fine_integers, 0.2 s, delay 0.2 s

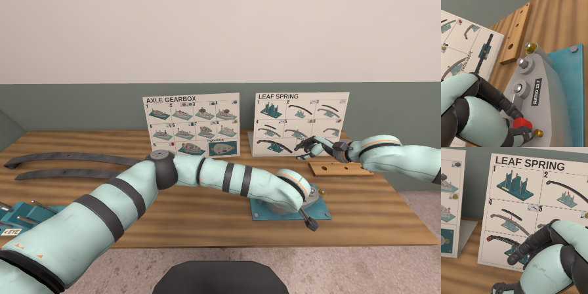R 471 -273 191, 11 63 -77, 98 -18 -1, 15, tips 12 20 104, 13 59 105, 5 37 62. L 340 -224 109, 0 0 -100, -71 70 0, 3, tips 13 -30 104, 13 -52 105, 5 -38 53. Base. Head 0 41. Camera 122 -3 588, 69 0 -73, 0 -100 0
47100,-27284,19138,-19924,-16657,-7204,1536,1228,1973,10432,1288,5866,10543,535,3672,6186,34007,-22390,10886,12048,-28961,14,257,1276,-2983,10389,1291,-5220,10474,549,-3779,5305,0,0,0,6,7223

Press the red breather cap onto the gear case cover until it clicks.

47102,-27283,19144,-19931,-16661,-7196,1523,1245,1981,10434,1285,5840,10543,533,3667,6169,33588,-22300,10522,12118,-29138,541,0,1483,-4837,9599,1604,-3422,9754,548,-3782,5297,0,-2,-1,12,7223
